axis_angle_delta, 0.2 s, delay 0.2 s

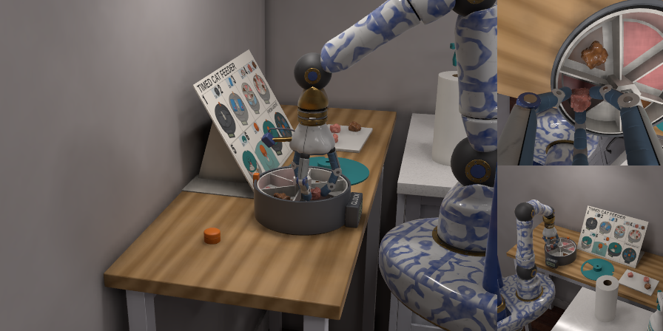R 331 192 85, -1 -1 -100, 27 -96 0, 31, tips 0 -23 146, 21 12 146, -20 12 146. Base. Camera -459 1245 641, 63 -69 -36, -74 -67 -2

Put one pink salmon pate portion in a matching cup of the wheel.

position: 0.0 0.0 -0.7; rotation: 0.17 -0.99 -0.03 0.1; gripper: 3.4; thumb: 0.0 -0.1 0.0; index: 0.1 0.1 0.0; middle: -0.1 0.1 0.0
base: 0.0 0.0 0.0
